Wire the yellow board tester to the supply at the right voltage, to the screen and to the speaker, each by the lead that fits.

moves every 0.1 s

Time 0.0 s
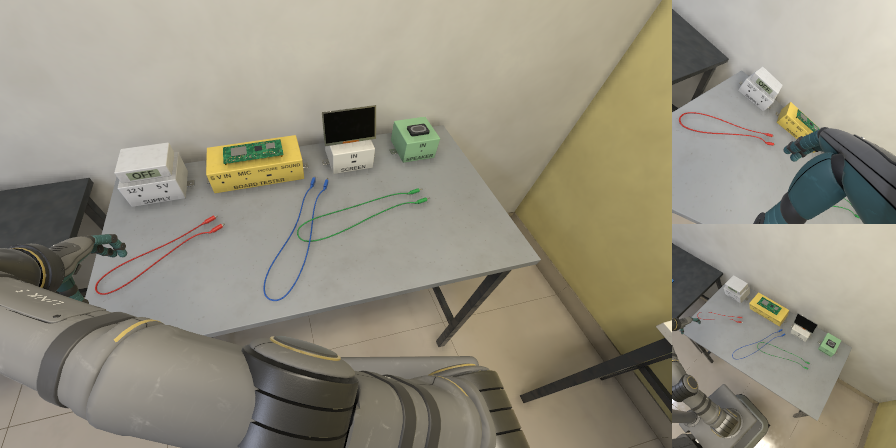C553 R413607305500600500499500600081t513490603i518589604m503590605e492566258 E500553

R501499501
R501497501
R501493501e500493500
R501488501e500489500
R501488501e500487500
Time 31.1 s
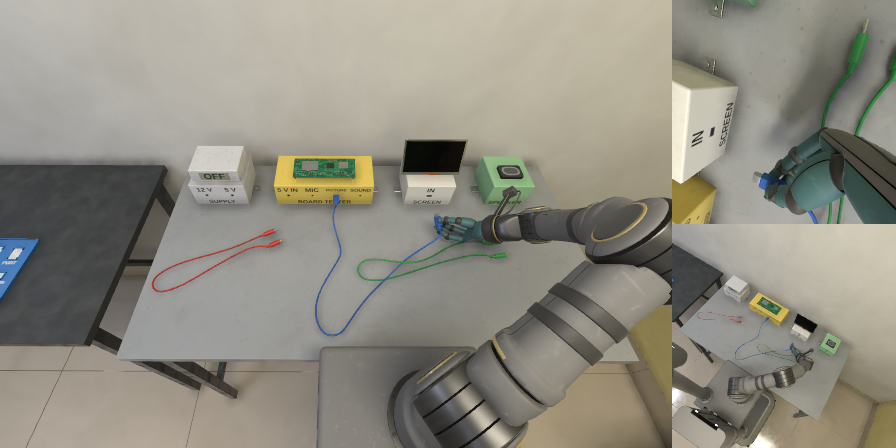C554 R561662367413515548517598500005t513529604i518545606m503547605e577571293 E500554

hold
hold
R500504510498500502500
R500509520497500504500
R500513531495500507500
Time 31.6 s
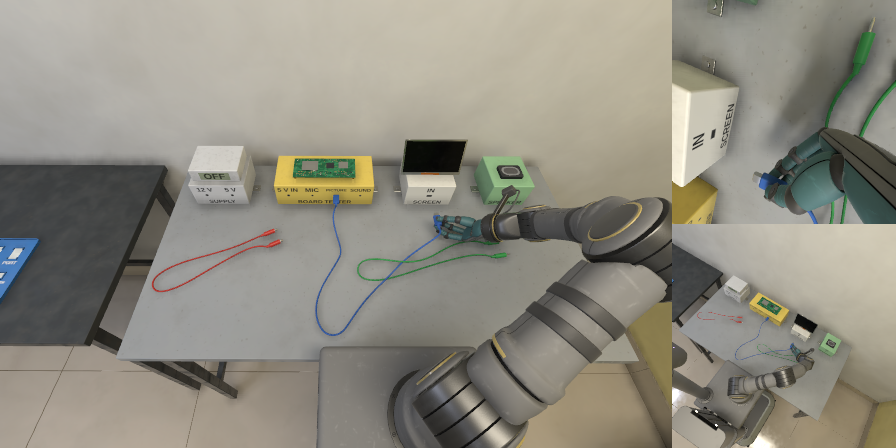C554 R561662370413514547516599499005t513529604i518545606m503547605e577573295 E500554

R501514536494500509500t502514495i499490496
R501513540494501510500t502516494i499488495m501495498
R500511539495501509500t502518493i499487494
R500508531496501506500i498487494
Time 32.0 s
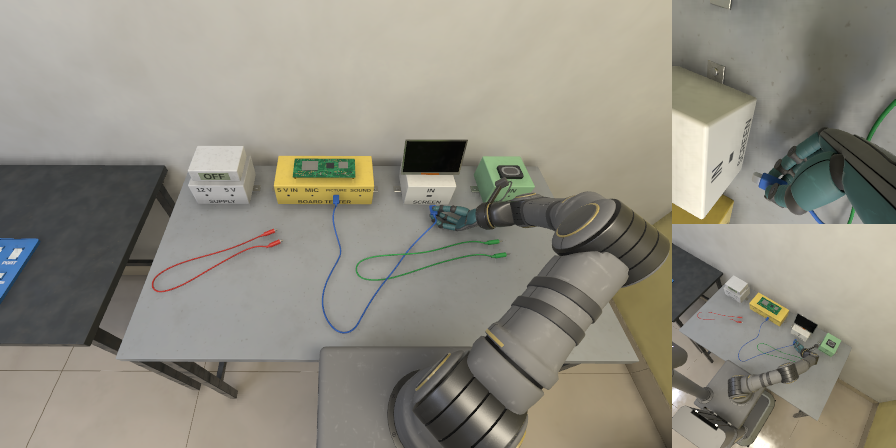C555 R566666378412508547506600493004t512529604i519544606m503547605e582584301 E500554

R500505520m500494497
hold
R500500505t503516494i499489495m500495497
Rt503513495i500491496m500496498
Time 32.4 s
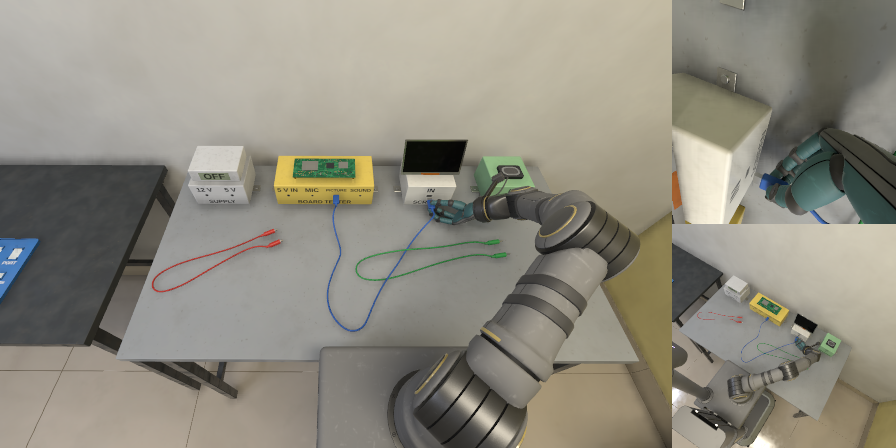C554 R561668386412507547503600491004t512529604i517545606m503547605e577590307 E500554

hold
hold
R500500502t502513496
R500500504499500500500
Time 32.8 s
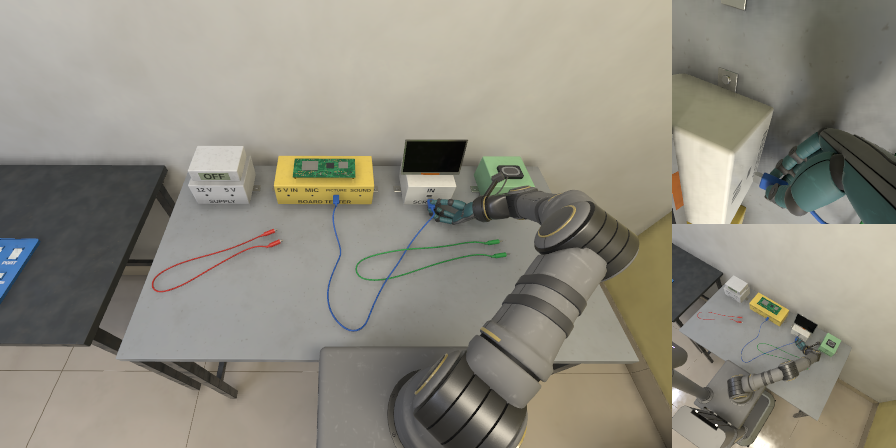C554 R561668387412507547503600491004t512529604i517545605m503547605e577590307 E500554

R500500505
R500499506
R500499505
R500500505
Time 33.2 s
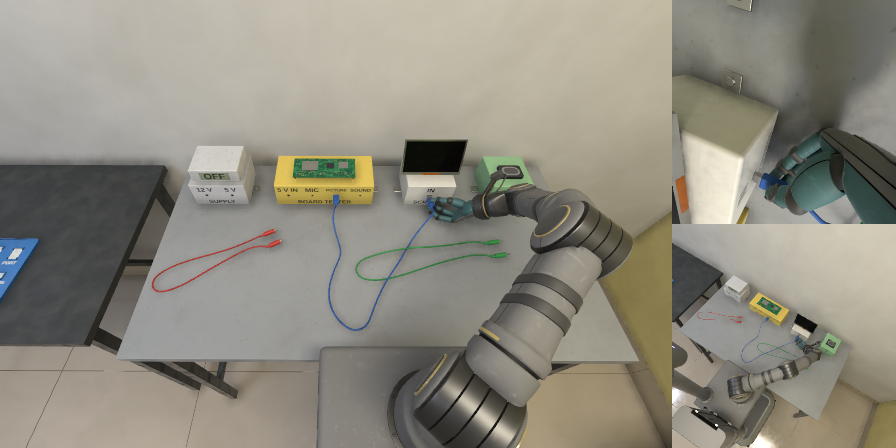C554 R561668388412507547503599490005t512529604i517545605m503547605e576591308 E500554

hold
Rt502514495i500490496
Rt503516494i499489495m501495498
Rt503518493i499487495
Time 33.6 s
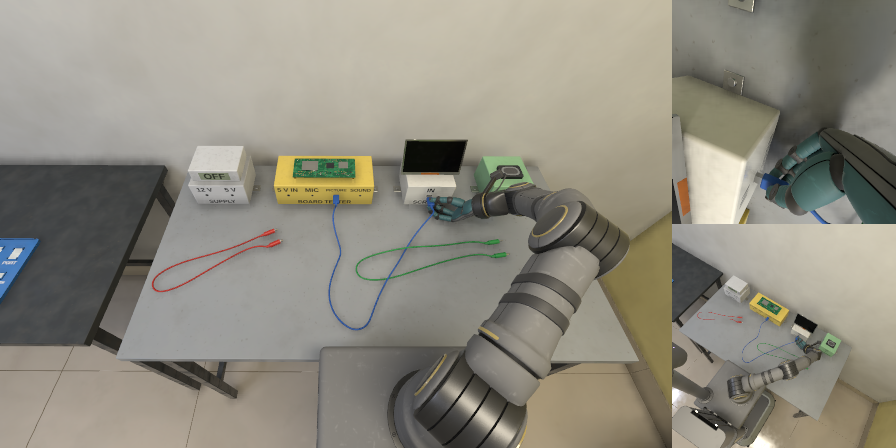C554 R566667386412507547503599490004t511529604i518545605m503547605e581591306 E500554

Rm501494498
Rt504518493
R500499502t504522491i499484493m500492497
R499499503501501500500t506532482i498477487m500488494
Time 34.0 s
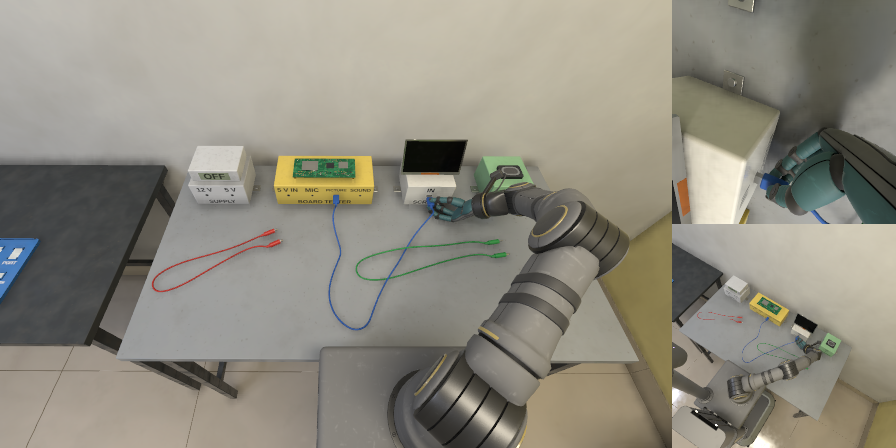C554 R566667386412507547503599490004t511530604i517545606m503547605e581591306 E500554

R499498505t507535479i498474485m501487493
Rt507536479i499473485m502487493
R499498504500501500500
Rt507535479m498486492
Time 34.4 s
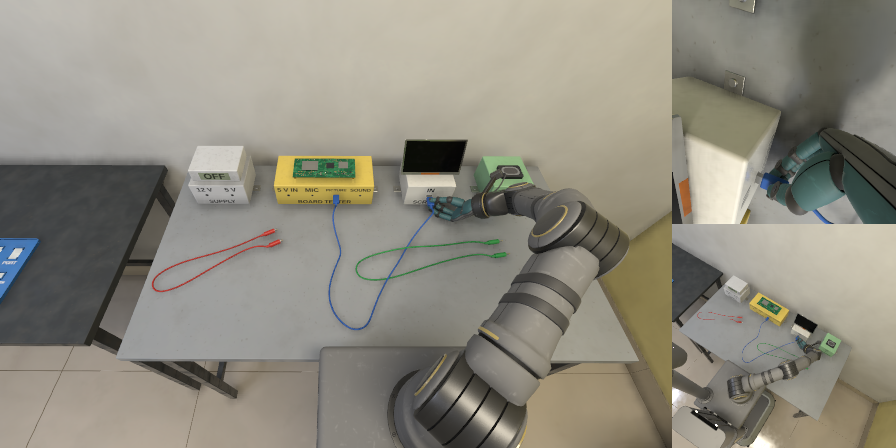C554 R566667386412507547503599490002t511531604i518545606m507547605e581591306 E500554

R499498504
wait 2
R499498506501501501500
R499498507t508535479m497485492
R498497509501502500500
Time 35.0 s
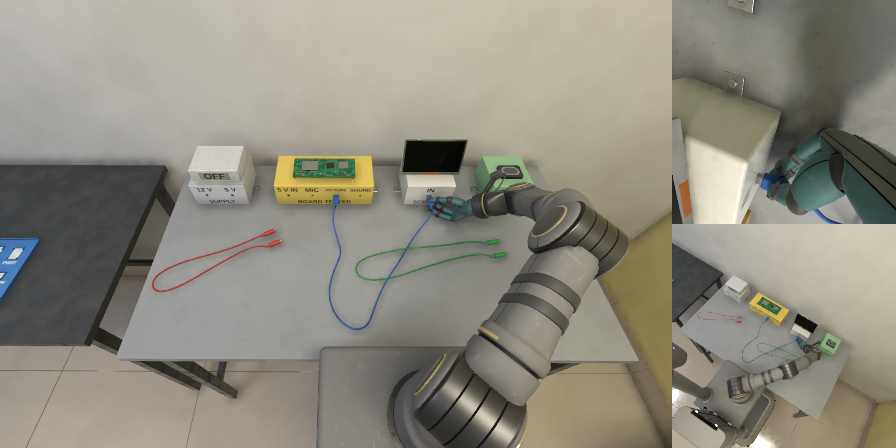C554 R566667387412507548502599490002t511531604i518545606m507547605e581591306 E500554

R498497510501502500500
R498497510
R498497511
R498497511t507535479m499486492
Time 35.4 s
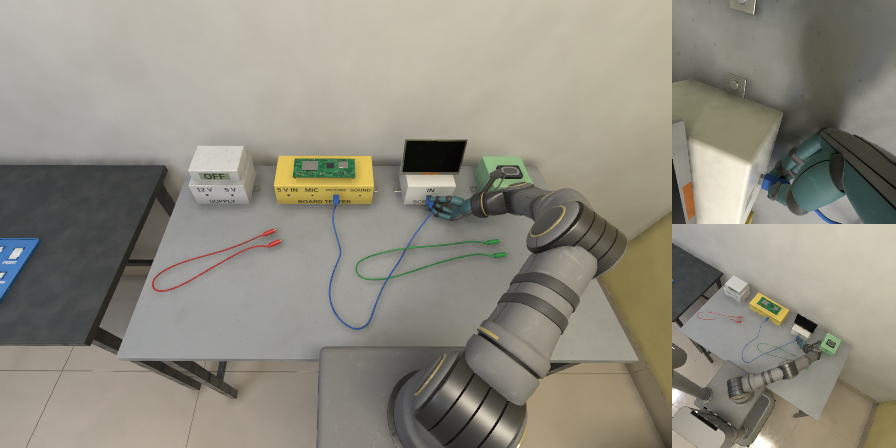C554 R565667388413507549502599490002t510531603i518545606m505547605e581591307 E500554

hold
hold
R498497508
hold
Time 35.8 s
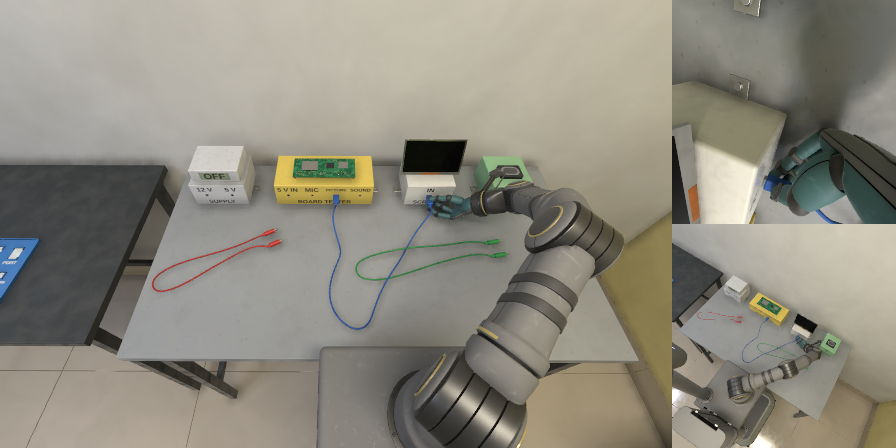C554 R566667389413507549502599490002t508532603i518545606m502548605e580592307 E500554

hold
R498497507500500500500
R499496508499499500500
R499496508499498500500
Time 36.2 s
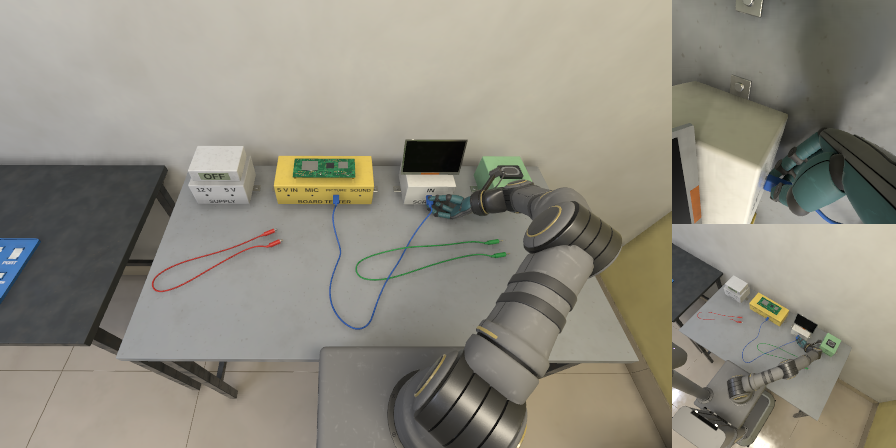C554 R566667389413507548502599489002t508532603i518545606m502548605e580592307 E500554

R499496508499498500500
hold
hold
hold
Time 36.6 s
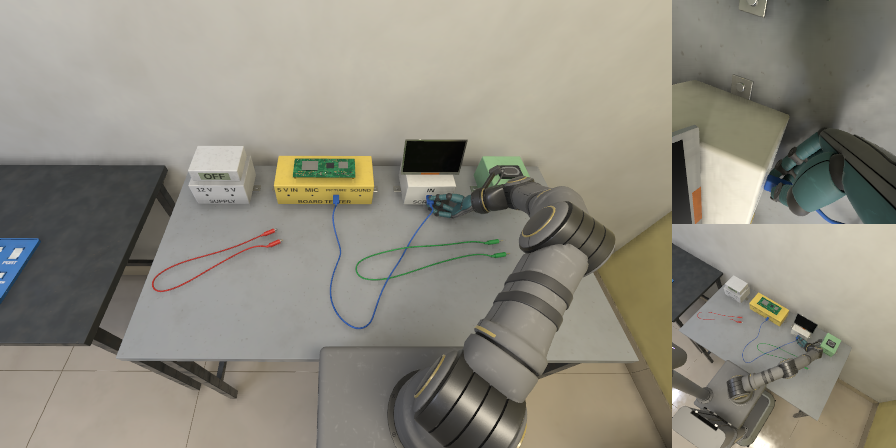C554 R566667389412508546503599488002t507532603i518545606m502548605e579593308 E500554

hold
R498496508
R498496509500501500500
R498495509
R498495509500501500500
R498496506
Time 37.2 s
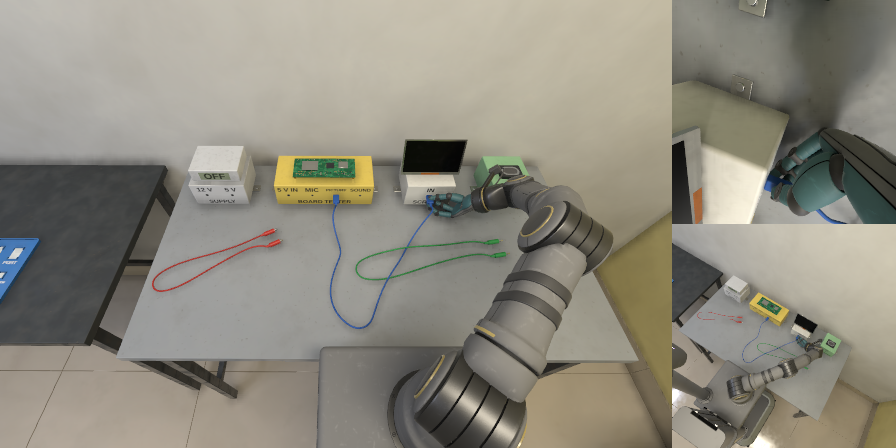C554 R566667389412509546503599486002t507532603i518546606m502548606e579594309 E500554

R498497503502501500500
R499498500
R499498497503500500500
hold
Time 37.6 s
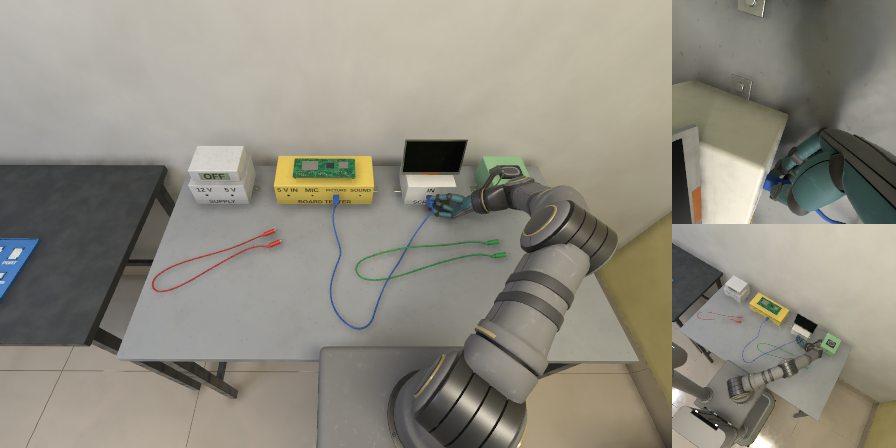C554 R566667388412509547503599487002t509532603i518546606m502548605e580592307 E500554

hold
hold
hold
R499497499501500498500t506527487i497478489m502489495
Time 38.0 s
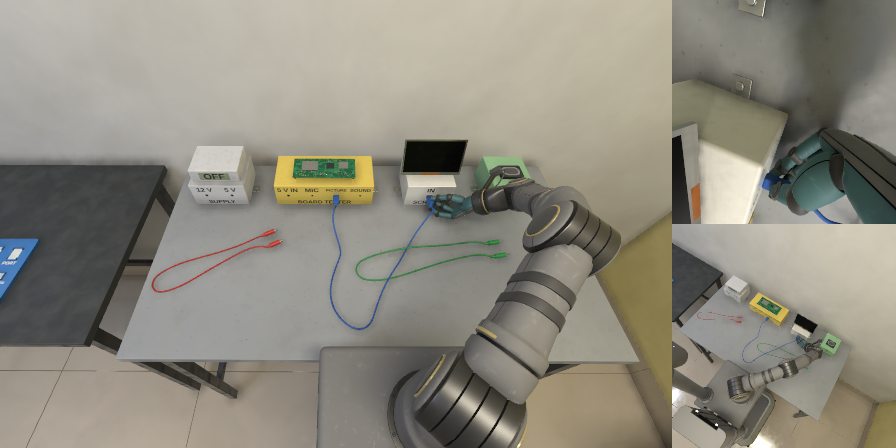C555 R566667388412508547503599489002t509532603i518546606m502548605e580592307 E500554

R500496499501500496500t502510496i499492497m501496498
R500496499501500494500t500499500i500501500m499500500
R502496498500500493500t499499500m499501500
R505497496500500493500t499498500i500500499m499501500
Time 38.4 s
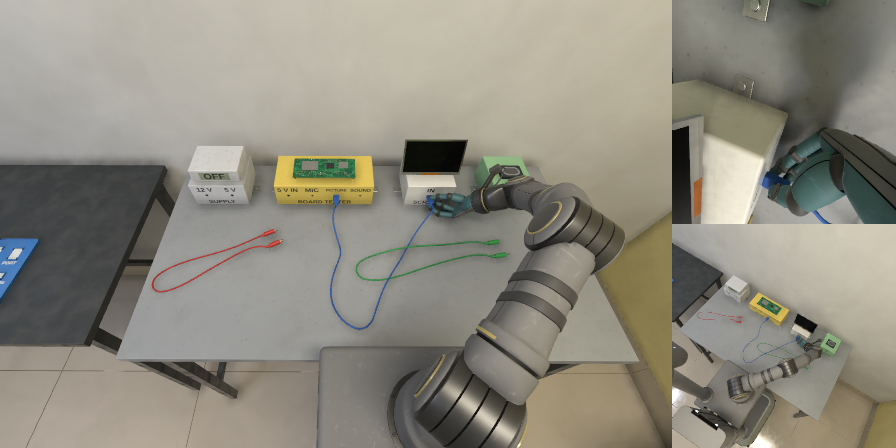C555 R566666388413512547508599489007t510531603i519549607m502550606e579589306 E500554

R510496494500500493500t499498500i500500499m500502499
R515494492500500492500t500494500i499504499m500505499
R519490489500500491500t502496501i499506498m501505499
R519482484500500488500t503497501i499504499m502504499
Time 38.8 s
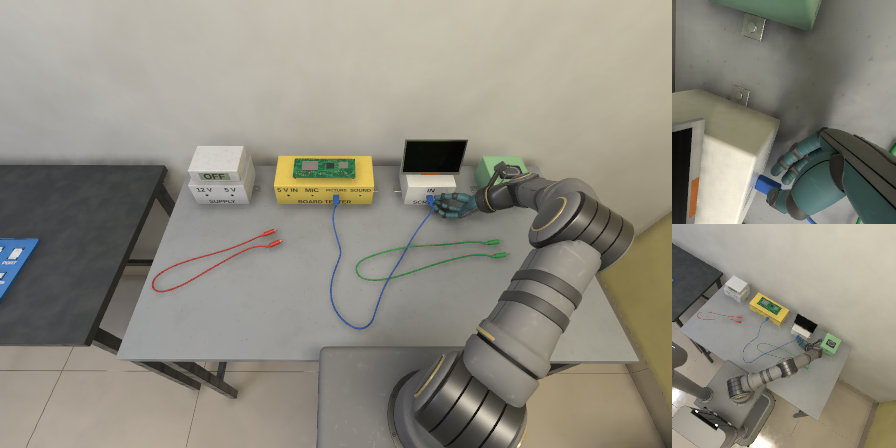C554 R565665389414520547517598489015t510526604i518553606m502555605e573586308 E500554

R517474479500500486500i500501500m502500500
R512467476500500488500i500499500m501498500
R507466475
R503472475
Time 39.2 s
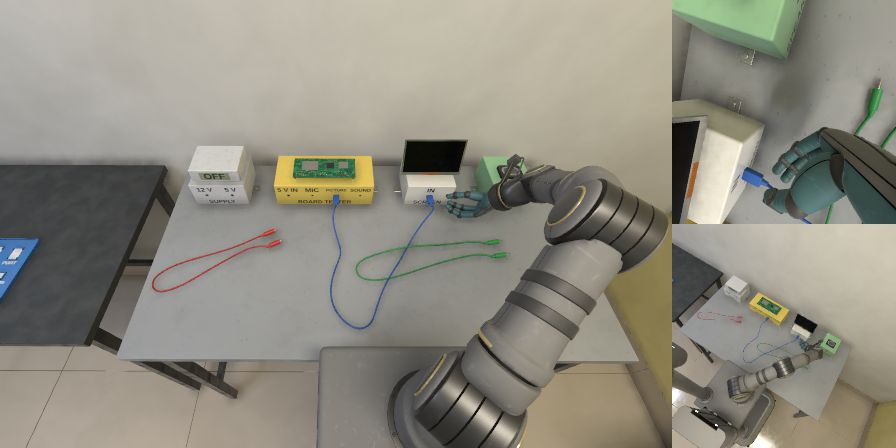C554 R570657382417530547529595490016t512525604i518554605m504554605e570574302 E500554

R501481475
R500489481
Rt501500500
hold
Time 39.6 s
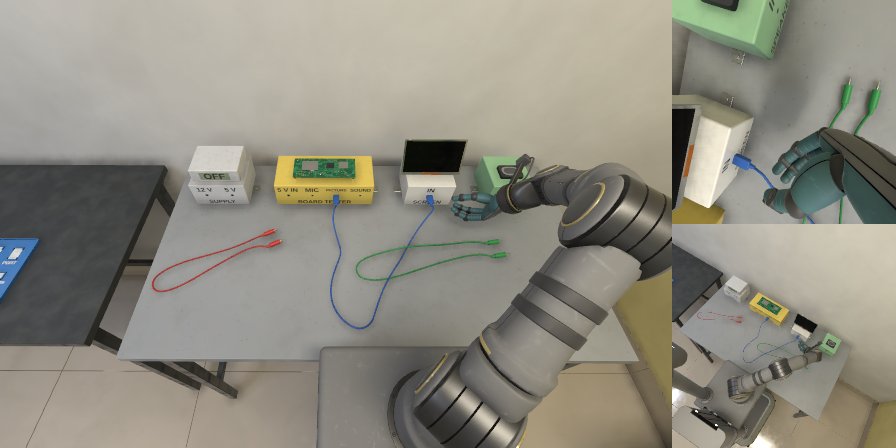C554 R570652376418531547530595489016t512525604i518554605m504554605e569568297 E500554

hold
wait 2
Rt500496501i500505502m500497498
Rt499485502i498517502m500487488
Rt500473501i497528500m501482472
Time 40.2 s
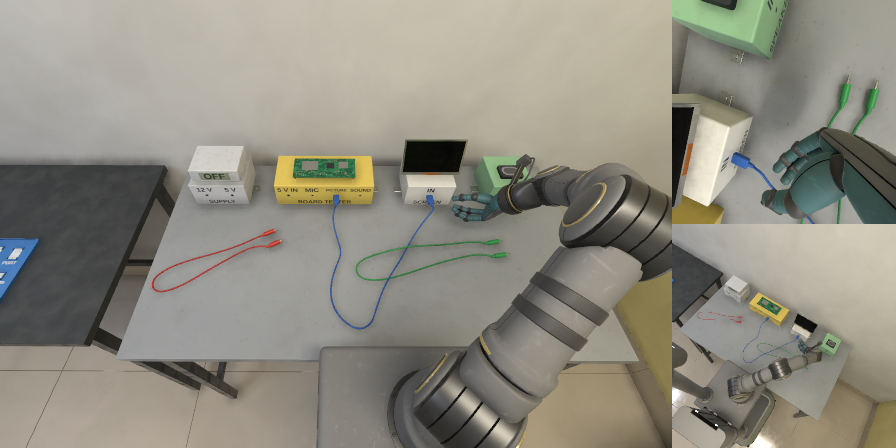C554 R570652375417531547530595489021t512521605i518560607m503549601e569567297 E500554

Rt500470498i495528497m502486467
Rt500478497i496519497m501496475
Rm500500487
Rt500495499m500500494
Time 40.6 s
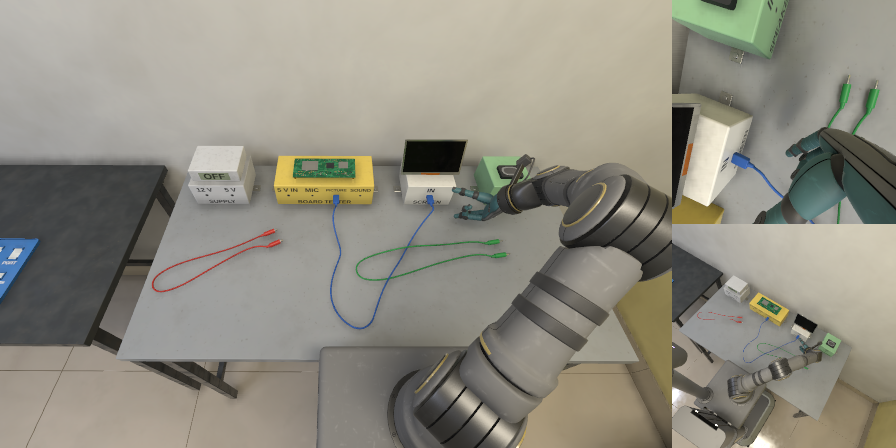C554 R570652375417531547530595489058t512492604i513588604m505536567e569567297 E500554

Rm500500496
Rm500501497
Rt500503501i500497501
R500500501504503498500t501508500i500492498
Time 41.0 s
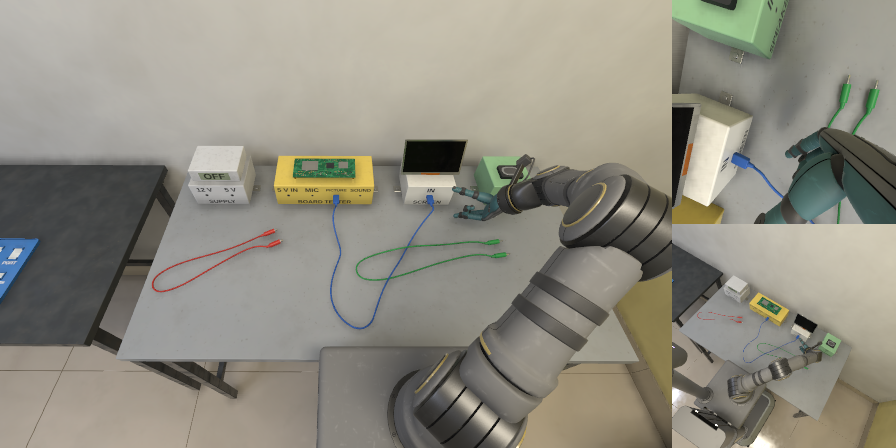C554 R570652375417531547530595489057t512491604i513585605m505537563e569567297 E500554

R500499503508506496500t501511497i500488492
R500498507512510494500t500513490i500489488
R501498510515513492500t499512487i500490488
R504497513516516490500t500510489i501490493e502491483
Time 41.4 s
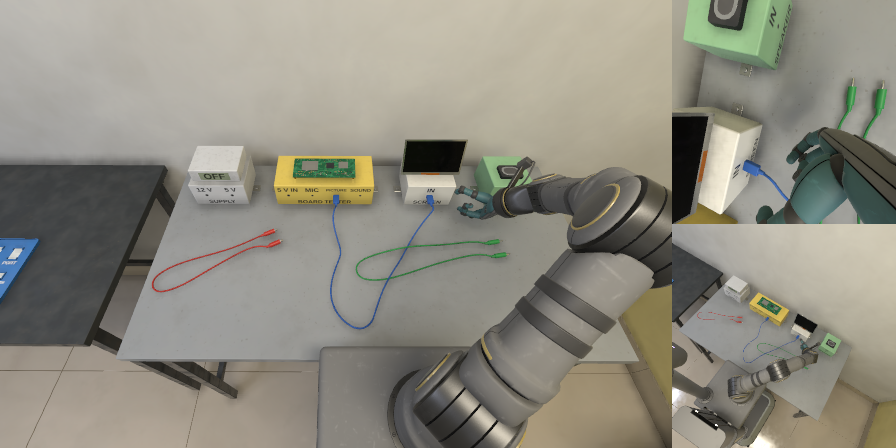C554 R570652378425529559535594498032t513508594i513569593m505537563e568565294 E500554

R507498515516518489500t501511494i501490497
R510498516514519488500t501510498i500495500
R512499517512520488500t500504499i500495500
R515500516510521488500t500501500i500495500
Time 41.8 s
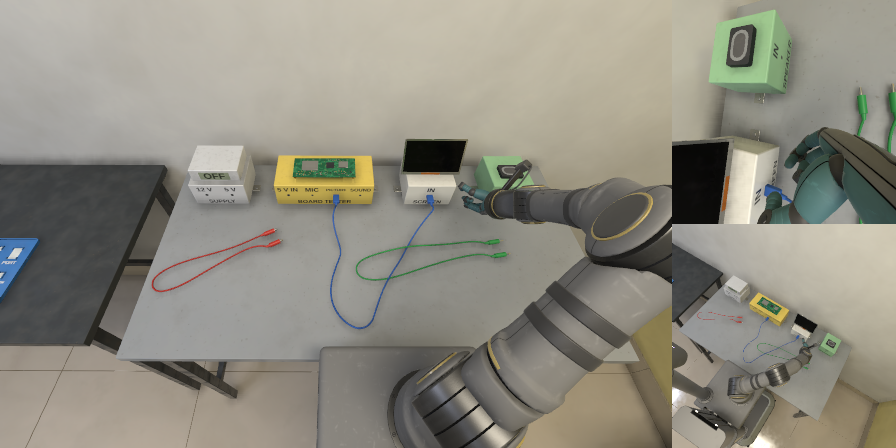C554 R574651384443527577547588504019t513517590i514560592m505537563e570563289 E500554

R517501514508522487500
R519502511506523487500t500501500i500498500
R520501508504523487500t501504500
R522500506502524487500
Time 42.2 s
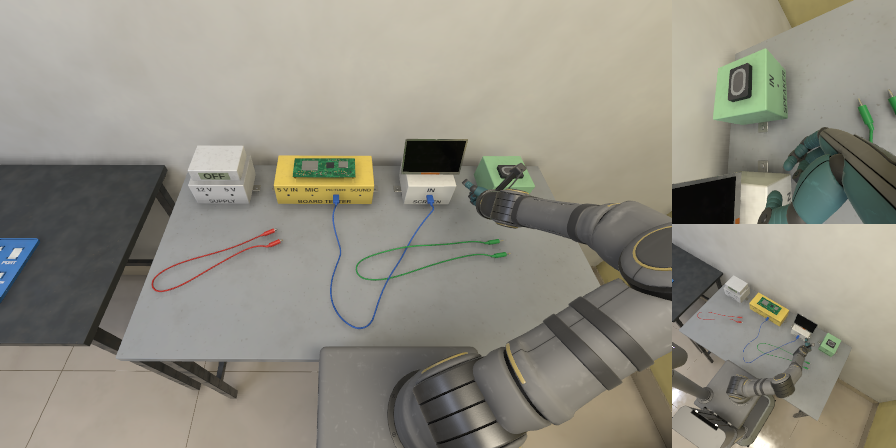C554 R584651385466528590559581497016t514519591i514558592m505537563e585569281 E500554

R522501503501524487500t500504499i501494498m500500499
R521505500498524487500t500501500i500499500m501500500
R520507496496524488500t500503499i501497499
R519509492494524488500t500500501i499502501
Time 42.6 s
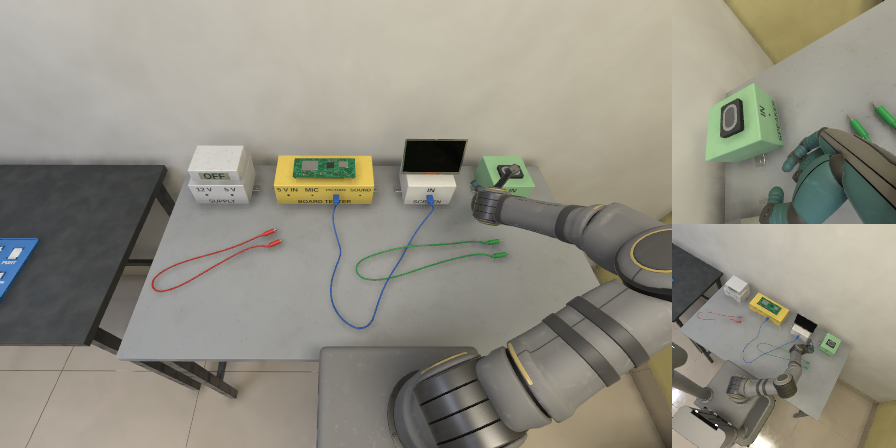C554 R592653385494533594566572479011t514522590i515555591m506537562e588573283 E500554

R517511488492523489500
R514512485489523490500m499500500
R511513482487522492500i500501500
R507513480486522493500
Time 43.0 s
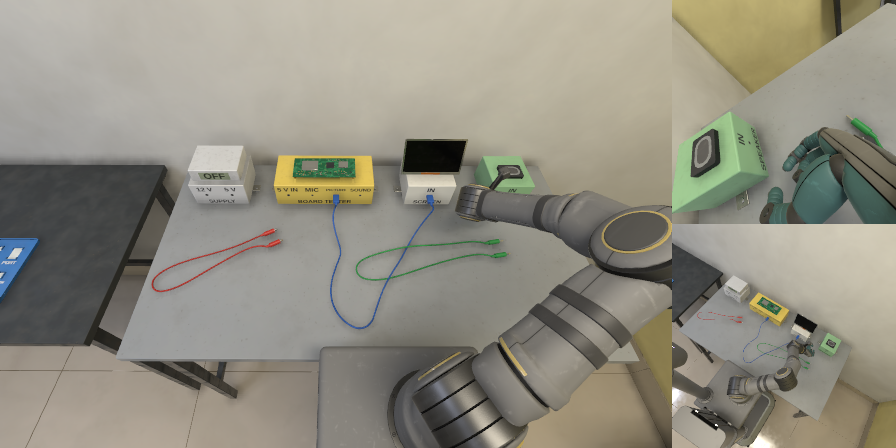C554 R593658383521542588565561455013t514522591i514557592m505537562e579575293 E500554

R505513478485521494500
R502513477483520495500
R500513476482520496500
R496513476481519497500e494515519
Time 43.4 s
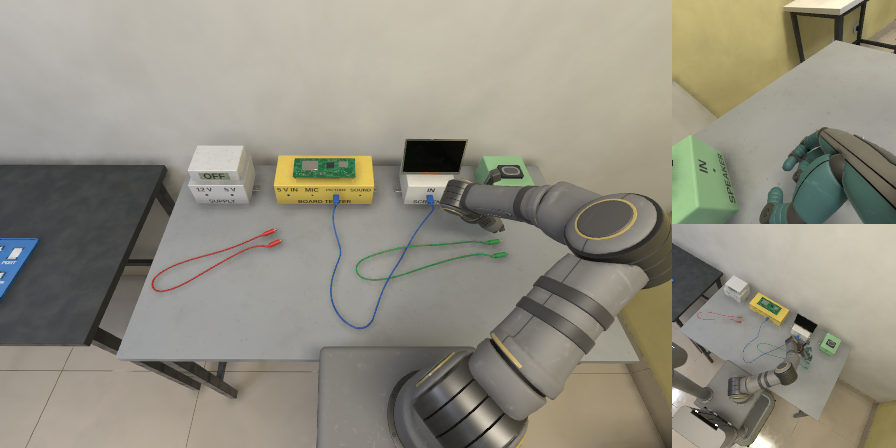C554 R594662375541555573556548432013t514522591i514557592m505537562e576577299 E500554

R494512476480518498500
R492511477479518500500
R490510479479517501500
R489509480478516502500
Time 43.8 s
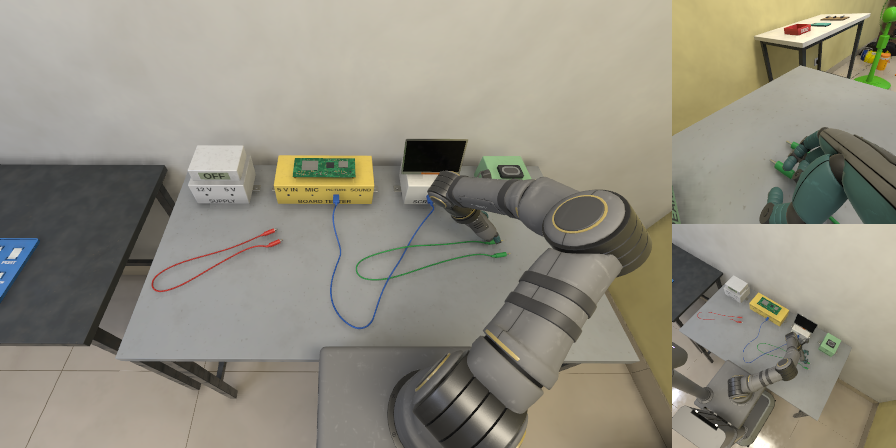C554 R592666367553568550541530414013t514522591i514557592m505537562e574582305 E500554

R488509482478515503500
R489509485478515504500
R489508488479514504500
R491507492481512504500
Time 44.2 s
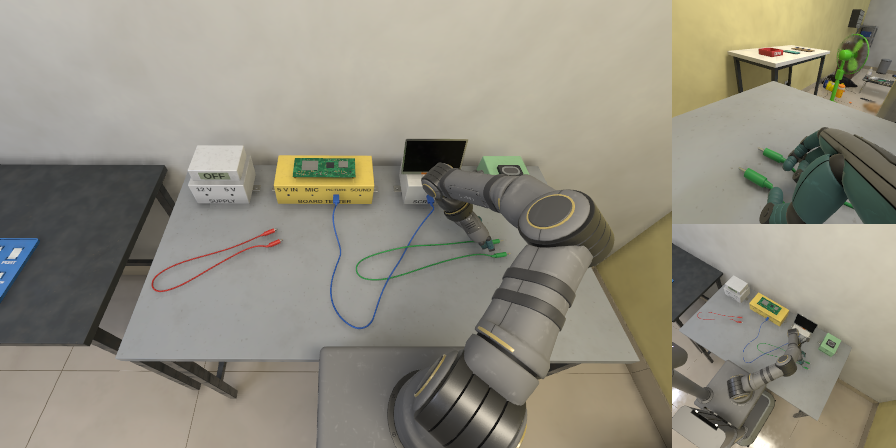C554 R589669361556579523526510404013t514522591i514557592m505537562e572588311 E500554

R493505495485509504500
R496503497490506503500
hold
hold
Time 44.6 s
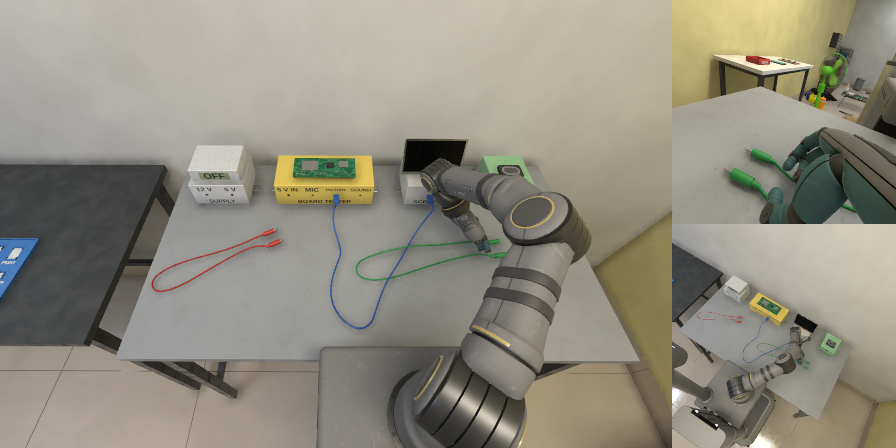C554 R587670360555583511519500402013t514522591i514557592m505537562e569594314 E500554

hold
hold
R508501501i500501500
R515502503
R521505504500501500500
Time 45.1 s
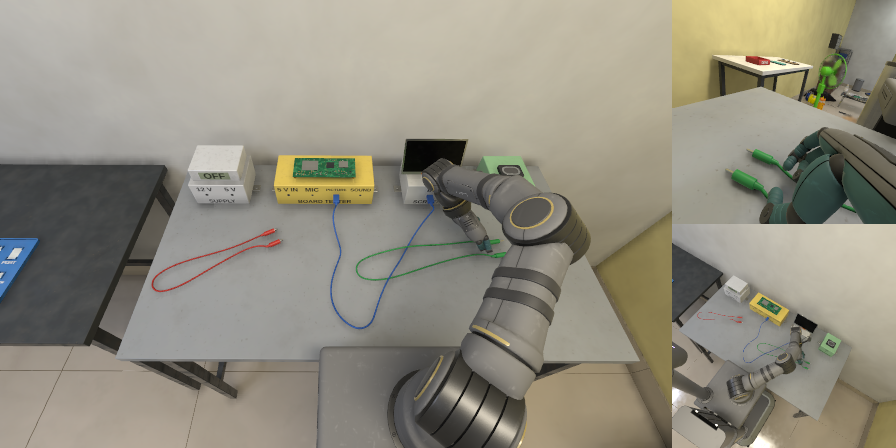C554 R589671360555583510519500402013t514521591i514558592m505537562e570594315 E500554

R524508505
R521513504
R517518503
R510517502
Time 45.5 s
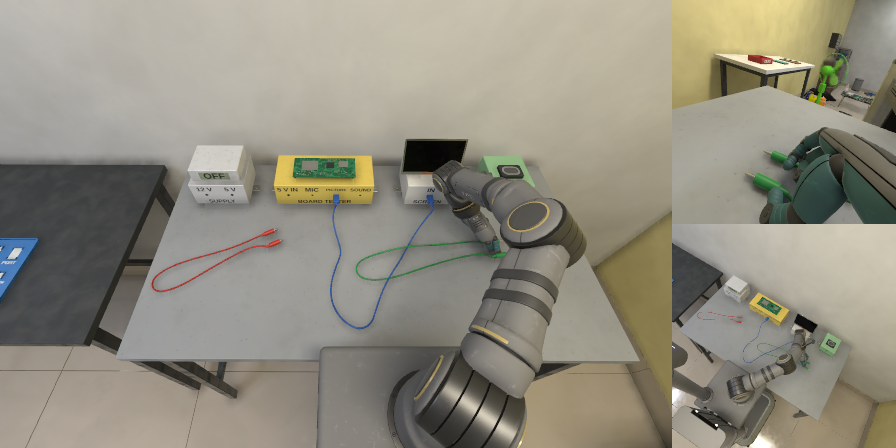C554 R596674361555583510518500402014t514521591i514558592m505537562e570598315 E500554

R505514501
R502508501
R501505500
Rt500499500
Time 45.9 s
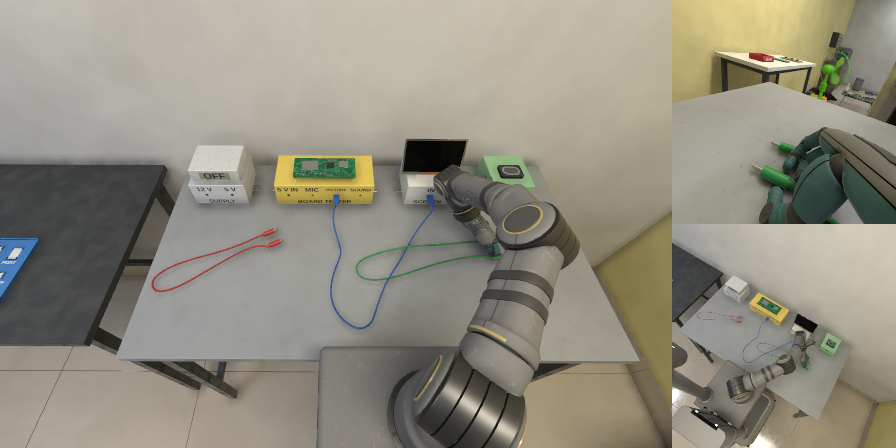C554 R597677362555583510518500402013t514522591i514558592m505537562e570600316 E500554

hold
hold
Ri499500500
R501502500500501500500m501500500
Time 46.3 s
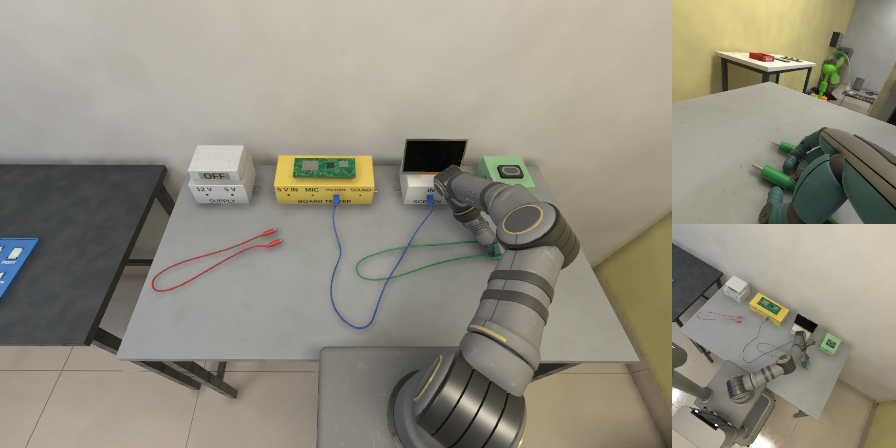C554 R597677362555583510518500402013t515521590i514558591m505537562e570600316 E500554

Rt500504500i500495500
hold
hold
Rt500503500i501496500m499500500
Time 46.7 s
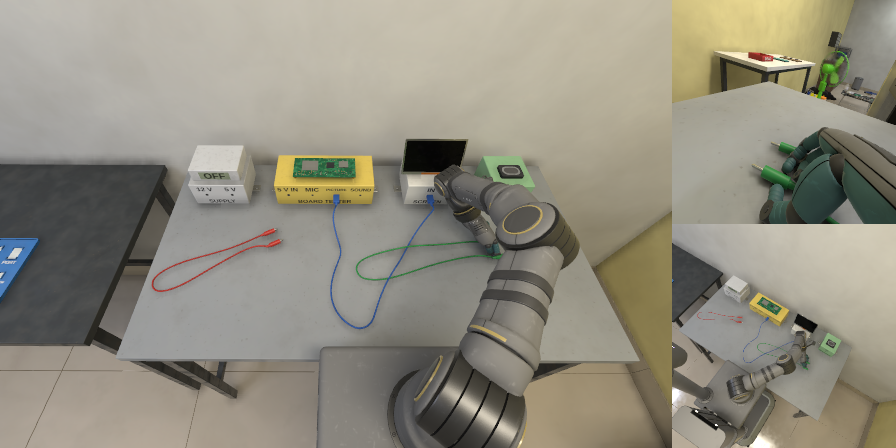C554 R597678362555583510517500402009t515524590i515553591m506537562e570601316 E500554

Ri500496501
Rt499503501i500496501
Ri500496500
Rt499503500i500495500
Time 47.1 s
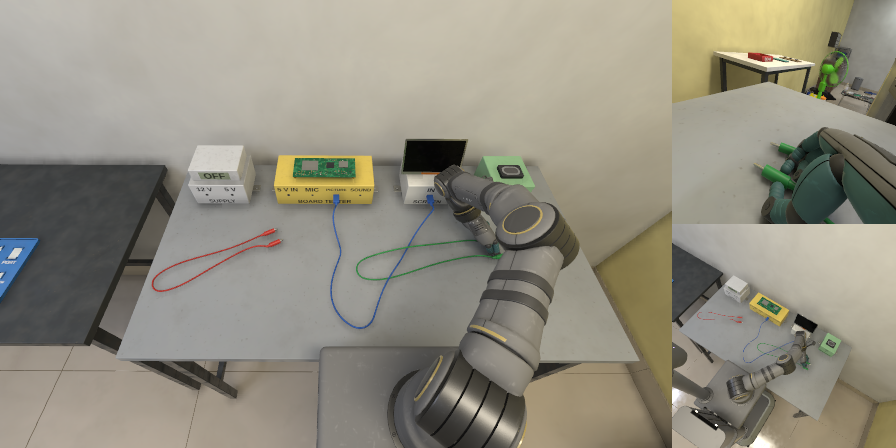C554 R597677362555583510517500402005t515526591i515550592m505537562e570601316 E500554

Ri501495500
Rt499501499i500498499
Rt500506496i501494496m500500498
Rt501511495i502491494m500500497
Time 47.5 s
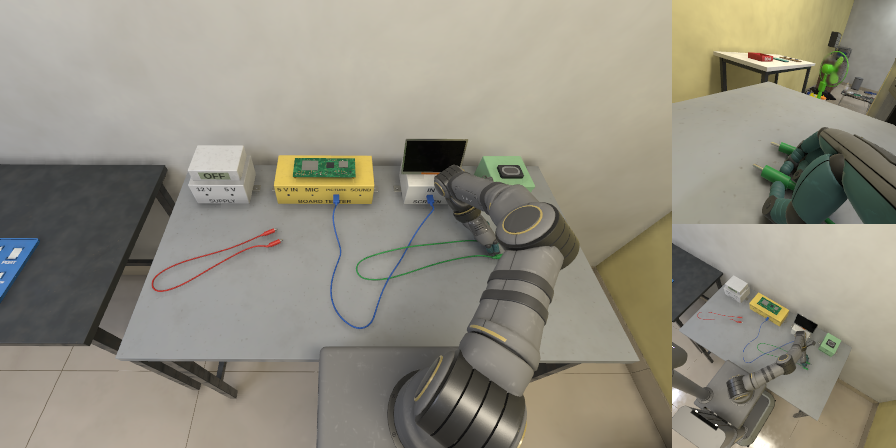C554 R597678362555583510517500402003t515527590i515548591m505537562e570601316 E500554

R499499501t501511495i502490494
R499495500t501512495i502490495m500500497
R500488500i501489494
R500480500t501507497i500492496m500500497
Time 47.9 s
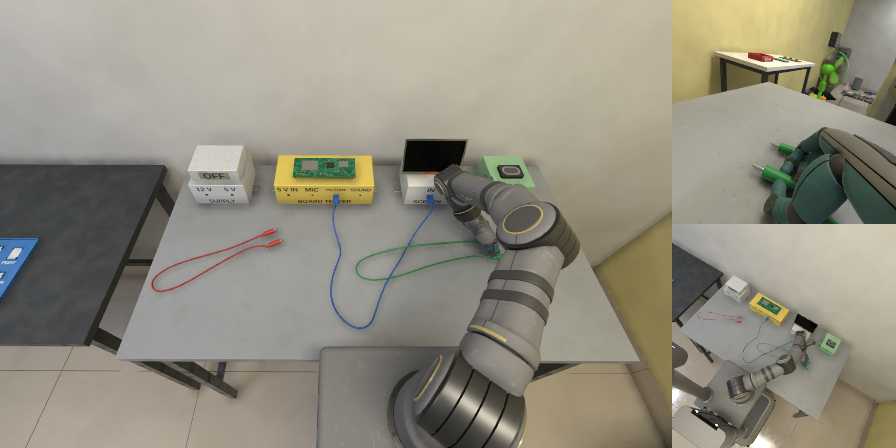C554 R597677362555583510517500402001t515528590i515547591m505537558e570600315 E500554

R501479500501498499500t501504499i501495498
R502482501503494497500m500500498
R505486502505490494500m500500498e506482491
R508487504507485491500m500500498
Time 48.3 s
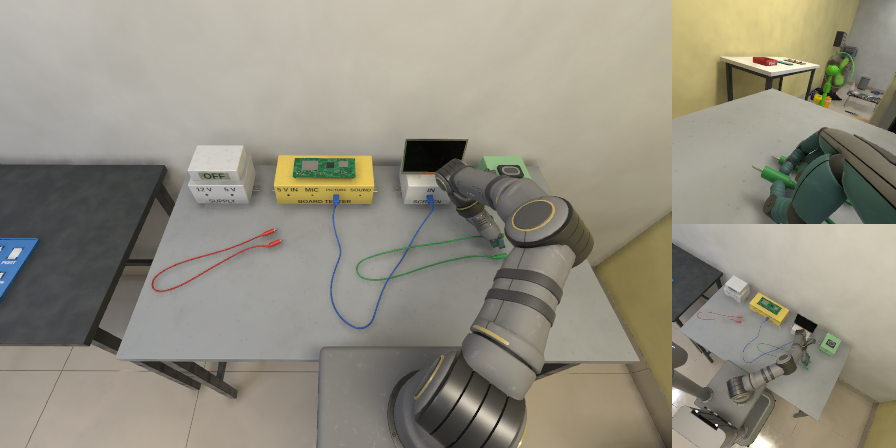C554 R598671362557581514522502403002t515528590i516547592m505537555e571595314 E500554

R511486506508482490500
R514486508508479490500m500501498
R516486510507478490500
R517486510506477490500
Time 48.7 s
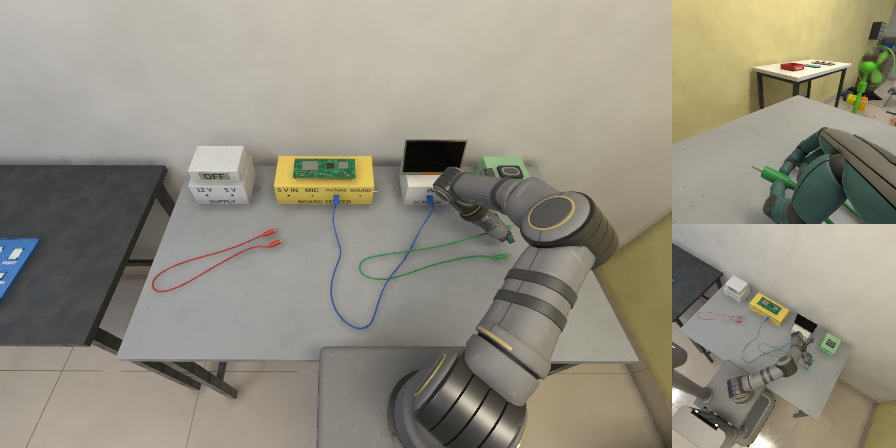C554 R602667365560573533543506410002t515527590i516547592m505538553e573588310 E500554

R518486511504476491500
R518486511503476492500
R519487511502475493500
R518488510501475494500
